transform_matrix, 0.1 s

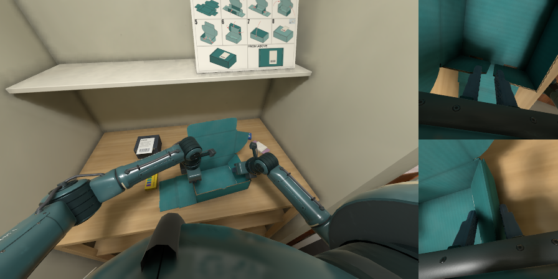R 456 -250 46, 52 14 -84, 3 -99 -15, 38. L 445 -32 76, 12 0 -99, -99 -3 -12, 24. Base. Head -14 43. Camera 107 -19 608, 71 -17 -68, -24 -97 0
right matrix: 0.853 0.031 0.521 0.456 -0.052 -0.988 0.144 -0.250 0.519 -0.150 -0.842 0.046; gripper: 0.038
left matrix: 0.029 -0.992 0.122 0.445 -1.000 -0.029 0.003 -0.032 0.000 -0.122 -0.993 0.076; gripper: 0.024
base: 0.000 0.000 0.000
head: -0.239 0.751

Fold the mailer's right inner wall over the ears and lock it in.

right matrix: 0.856 0.029 0.517 0.457 0.004 -0.999 0.050 -0.253 0.518 -0.041 -0.855 0.031; gripper: 0.032
left matrix: 0.031 -0.994 0.104 0.445 -1.000 -0.030 0.009 -0.029 -0.006 -0.104 -0.995 0.060; gripper: 0.026
